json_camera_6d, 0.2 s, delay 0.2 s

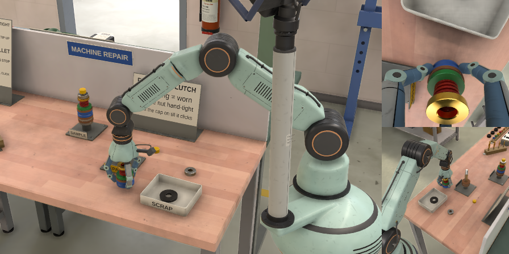R -213 168 1615, -1 86 51, -61 39 -69, 50, tips 0 -32 146, 29 18 146, -28 17 146. Base. Camera 1000, 1 -86 -50
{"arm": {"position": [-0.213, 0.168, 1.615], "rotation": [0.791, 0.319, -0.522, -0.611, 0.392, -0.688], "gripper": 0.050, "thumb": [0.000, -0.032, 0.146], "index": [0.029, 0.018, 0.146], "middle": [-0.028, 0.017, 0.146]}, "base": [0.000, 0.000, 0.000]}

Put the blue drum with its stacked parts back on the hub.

{"arm": {"position": [-0.213, 0.098, 1.581], "rotation": [0.765, 0.332, -0.552, -0.644, 0.372, -0.668], "gripper": 0.035, "thumb": [0.000, -0.003, 0.132], "index": [-0.008, -0.005, 0.124], "middle": [0.007, -0.004, 0.125]}, "base": [0.000, 0.000, 0.000]}
